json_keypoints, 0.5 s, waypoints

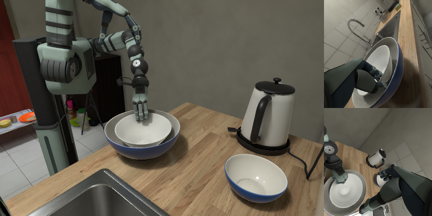R 327 -400 371, 0 0 -100, 100 0 0, 81, tips 13 -10 103, 18 89 104, 3 90 105, -11 90 102. L 363 -323 87, 3 -17 -98, -1 99 -17, 10, tips 14 -20 106, 18 -43 106, 4 -42 103, -11 -41 101. Camera 398 -987 443, 7 90 -43, 100 -8 0
{"right": {"points": [326.9, -400.8, 490.5, 276.4, -400.4, 370.6, 377.0, -400.4, 370.5], "thumb": [12.5, -10.3, 103.3], "index": [17.8, 89.0, 104.3], "middle": [3.3, 89.6, 105.3], "ring": [-10.6, 89.9, 102.2]}, "left": {"points": [360.1, -302.2, 205.6, 363.2, -308.1, 84.8, 363.6, -337.5, 90.0], "thumb": [13.7, -20.3, 105.8], "index": [18.0, -43.2, 105.8], "middle": [3.9, -42.5, 103.2], "ring": [-10.7, -41.4, 101.3]}}

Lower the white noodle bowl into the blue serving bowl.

{"right": {"points": [327.9, -399.3, 490.6, 277.3, -399.1, 370.7, 377.9, -399.1, 370.5]}, "left": {"points": [360.9, -301.7, 205.7, 364.1, -302.2, 84.1, 364.6, -340.9, 90.6], "thumb": [12.8, -22.2, 104.4], "index": [18.0, -55.5, 105.6], "middle": [3.9, -52.1, 105.1], "ring": [-10.7, -53.0, 102.2]}}
